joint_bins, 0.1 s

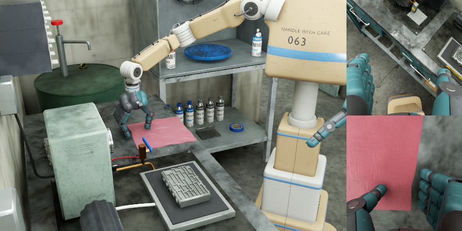R joints -9 65 75 68 -75 27, 309 -684 26, 1 0 -100, 71 -70 0, 80, tips 0 -57 180, 43 48 183, 14 48 183, -14 48 183, -43 48 183. L joints 27 11 114 20 -103 108, 595 176 248, 53 -21 -82, -6 -98 21, 156, tips 0 97 180, 43 -93 183, 14 -93 183, -14 -93 183, -43 -93 183. Torso joints 677. Camera 1656 127 837, -82 -38 -44, -41 91 -2

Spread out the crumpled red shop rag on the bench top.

128 128 127 128 128 127 117 128 135 128 128 126 128 128 126 128 128 126 128 128 126 128 128 128 128 128 128 128 255 128 128 128 128 128 128 128 128 128 128 128 128 128 128 128 128
